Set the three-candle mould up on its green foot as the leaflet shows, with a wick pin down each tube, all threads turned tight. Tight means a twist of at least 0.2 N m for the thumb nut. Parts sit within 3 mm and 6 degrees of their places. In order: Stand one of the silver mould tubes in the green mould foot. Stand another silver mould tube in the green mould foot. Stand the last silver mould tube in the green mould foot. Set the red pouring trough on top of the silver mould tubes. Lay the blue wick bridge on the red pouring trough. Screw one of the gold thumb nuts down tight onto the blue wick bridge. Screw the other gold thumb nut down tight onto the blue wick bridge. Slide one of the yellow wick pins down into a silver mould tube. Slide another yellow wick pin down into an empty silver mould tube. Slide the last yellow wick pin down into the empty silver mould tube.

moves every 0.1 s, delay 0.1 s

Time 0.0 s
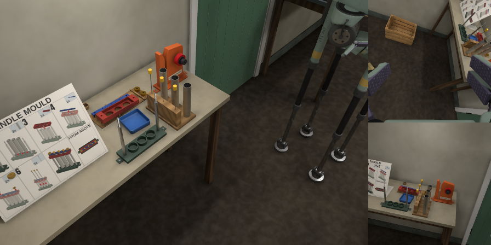C546 R648665469428559463434461564120e743702507

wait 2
R499500499
R498499499
R497498498499500501500
R496497497e495501494
R494496496498499501500e493501491
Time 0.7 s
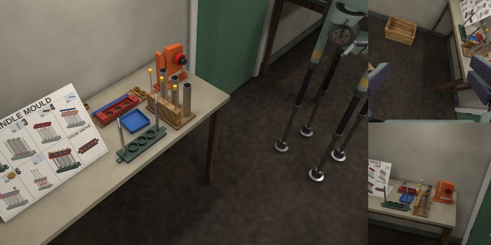C546 R647664468428558462434461564120e743702506

R493495495498499501500e493500490
R492494494498499501500e493501489
R490493493497499502500e489500487
R489493493497499502500e489501487
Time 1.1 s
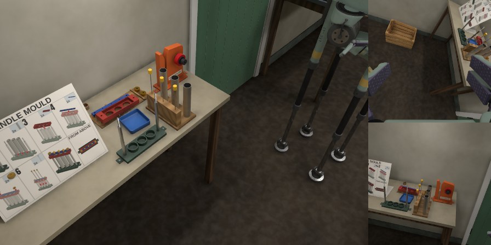C546 R645662466428556460434461565120e740702502

R488492493497499502500e488501486
R486490492497499503500e486501484
R485489492496499504500e484503484
R484488492496498504500e482502483
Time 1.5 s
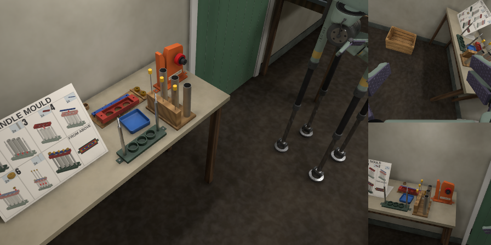C546 R638658463426551456435462566120e733702494

R482486492496498504500e480501481
R480485492496499505500e478500481
R479484492496499506500e476502481
R478482493496498507500e472503480
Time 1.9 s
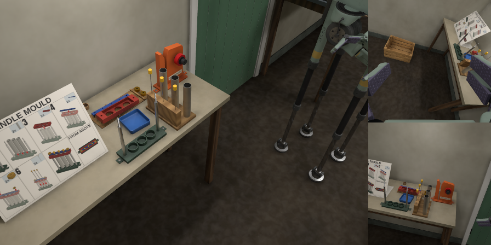C546 R632653460424545453436462566120e726702488

R477481494496498507500e472501481
R476480495496498508500e470501482
R475478496497498509500e465502481
R475478497497498510500e464503483
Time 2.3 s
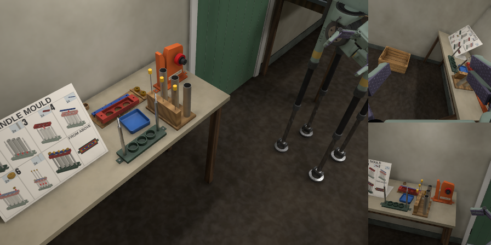C546 R622645457422534449438459567120e714702479

R474477498497499510500e461504484
R473476499498499511500e460502486
R473475500499498512500e460501488
R473475502499498513500e456502490
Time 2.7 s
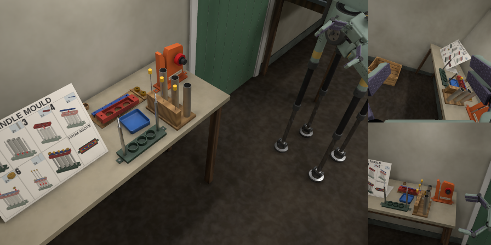C546 R611635456418521446443452567120e698703472

R473474504500499513500e452504491
R474474505501499514500e450503494
R475474506501499514500e449503497
R475475507502499515500e449503501
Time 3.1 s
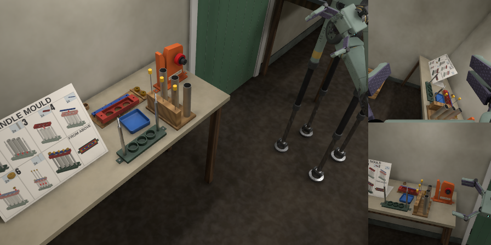C546 R599624457417506445452442566120e678703468

R475475508503499515500e447502504
R476476510505499516500e446503507
R477477511506499516500e447503510
R479479511506499516500e447503515
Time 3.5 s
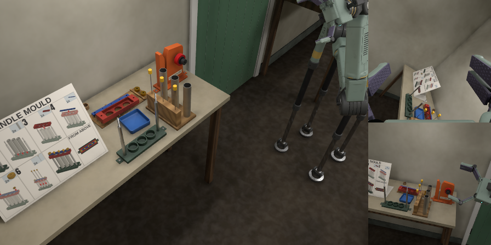C546 R588612461418490444467428561120e651704470

R479481512507500516500e447504519
R480484512509500515500e448503522
R480485513510500515500e448502526
R480488515511499515500e449503531
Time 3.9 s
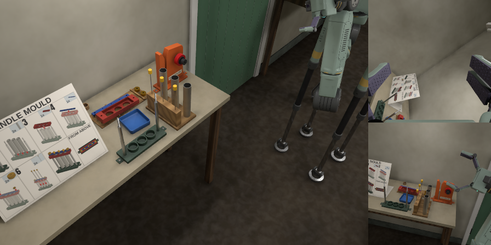C546 R580605465421480442483417553120e634704476

R481491515512499514500e452503534
R482494515512500514500e455503538
R482497516513500513500e457504541
R483501517514500512500e460503545
